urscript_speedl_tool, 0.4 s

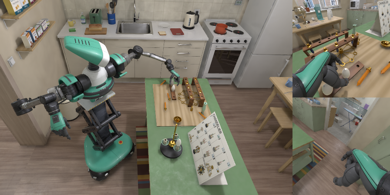R -404 899 665, 24 97 8, 29 1 -96, 42, tips 15 8 124, 15 86 125, 6 44 75, -10 40 66, -21 39 59. L 318 1173 1478, -15 86 -48, -96 -1 28, 35, tips 15 -12 124, 15 -81 125, 7 -44 74, -10 -40 66, -21 -39 59. Base. Camera 1278, 3 68 73, 100 -4 0

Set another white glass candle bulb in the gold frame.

speedl(in_tool([0.000, 0.000, 0.000, 0.00, 0.00, 0.00]), a=5) # right
rq_move(143) # right
set_thumb([0.000, 0.000, 0.000]) # right
set_index([0.000, 0.000, 0.000]) # right
set_middle([0.000, 0.000, 0.000]) # right
set_ring([0.000, 0.000, 0.000]) # right
set_little([0.000, 0.000, 0.000]) # right
speedl(in_tool([-0.021, 0.002, 0.076, 0.01, -0.01, 0.00]), a=5) # left
rq_move(161) # left
set_thumb([0.000, 0.000, 0.000]) # left
set_index([0.000, 0.000, 0.000]) # left
set_middle([0.000, 0.000, 0.000]) # left
set_ring([0.000, 0.000, 0.000]) # left
set_little([0.000, 0.000, 0.000]) # left
set_base([0.000, 0.000, 0.000])
